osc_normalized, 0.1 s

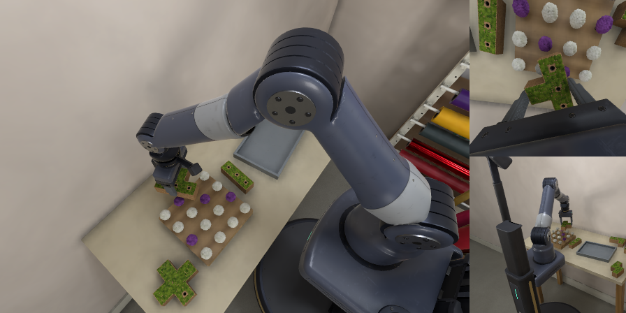R 560 192 117, 0 1 -100, -44 90 0, 78. Base. Camera 228 332 770, 33 -40 -86, -78 -63 -1

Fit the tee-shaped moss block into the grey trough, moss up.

[-0.081, -0.162, 0.000, 0.004, -0.002, 0.173, -0.24, 0.000, 0.000, 0.000]
